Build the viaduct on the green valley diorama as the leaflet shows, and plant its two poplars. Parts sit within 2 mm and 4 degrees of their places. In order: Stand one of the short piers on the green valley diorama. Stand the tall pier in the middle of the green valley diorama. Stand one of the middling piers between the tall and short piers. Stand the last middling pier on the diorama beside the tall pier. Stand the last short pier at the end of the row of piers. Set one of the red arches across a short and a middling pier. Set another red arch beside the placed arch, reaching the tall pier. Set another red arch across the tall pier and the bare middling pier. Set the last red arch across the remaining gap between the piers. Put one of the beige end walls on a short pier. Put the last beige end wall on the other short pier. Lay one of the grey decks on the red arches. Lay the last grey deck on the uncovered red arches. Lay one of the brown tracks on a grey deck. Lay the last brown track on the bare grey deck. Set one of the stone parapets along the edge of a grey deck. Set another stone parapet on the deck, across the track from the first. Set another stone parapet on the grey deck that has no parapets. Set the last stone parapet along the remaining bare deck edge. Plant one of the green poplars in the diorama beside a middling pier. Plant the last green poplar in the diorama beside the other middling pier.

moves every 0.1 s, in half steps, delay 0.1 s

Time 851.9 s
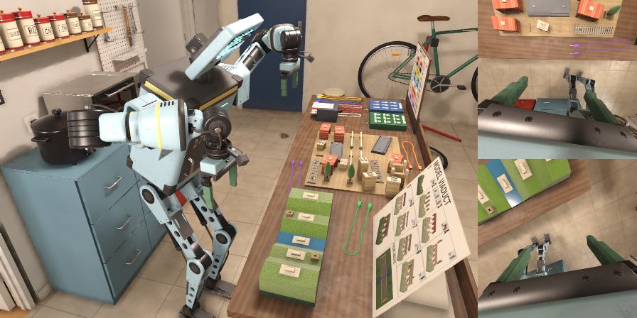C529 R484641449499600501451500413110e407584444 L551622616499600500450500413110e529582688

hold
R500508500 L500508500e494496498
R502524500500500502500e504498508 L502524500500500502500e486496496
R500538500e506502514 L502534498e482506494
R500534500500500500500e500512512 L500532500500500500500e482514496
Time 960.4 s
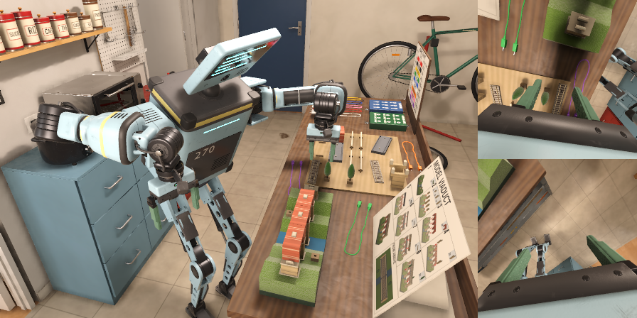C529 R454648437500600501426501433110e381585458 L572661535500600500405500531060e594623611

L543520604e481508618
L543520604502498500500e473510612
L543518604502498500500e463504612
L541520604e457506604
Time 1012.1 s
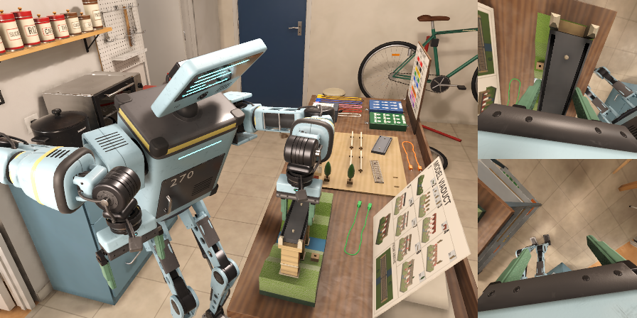C529 R439648390499600501426500433110e366584411 L535657439498600501406498534060e562614509

L500510500
L500510500
L500510500
hold
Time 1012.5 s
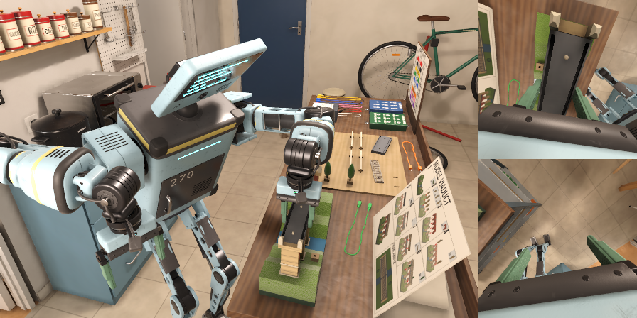C529 R439648390499600501426500433110e366584411 L535659438499600501406498534060e562615509

hold
L500500500500500500500
L500500500500500500514
hold
hold
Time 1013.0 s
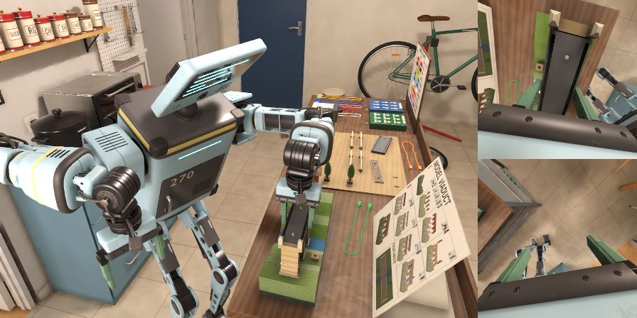C529 R439648390499600501426500433110e366584411 L535659438499600501406498534074e562615509

hold
L500498500
L500490500e498488500
L500478500
L500462500
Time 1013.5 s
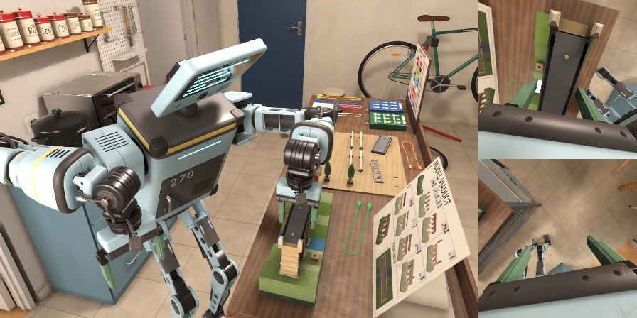C529 R439648390500600501426500433110e366584411 L535658438499600501406498534074e562613510

L500454500
L500458500
L500472500
L500486500
